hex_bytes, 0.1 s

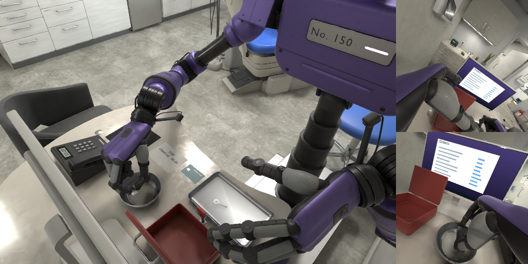R -222 776 531, 6 90 -44, -63 -30 -71, 4, tips 30 60 196, 31 102 198, 11 78 113, -17 74 101, -38 72 92. L 89 499 328, -84 32 43, 42 -8 90, 168, tips 26 18 216, 37 -182 218, 7 -183 219, -22 -184 213, -49 -181 180. Camera 828, 1 68 73, 100 -1 0

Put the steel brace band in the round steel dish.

7E37E7854800800800FFF7FD80F7FA7F97EC7FC80080D7FE8008008007F580B7F0800800800800800800000800800800800800800800800800800800800800800800
